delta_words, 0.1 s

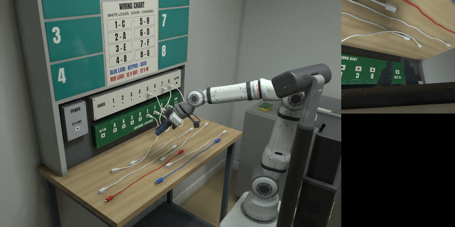R -38 619 1199, -69 72 6, -8 1 -100, 22. Base. Camera 774, 1 41 91, 100 -2 0

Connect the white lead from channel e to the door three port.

R left 47 down 16 near 33 ccw 10 tipright 1 B500500500
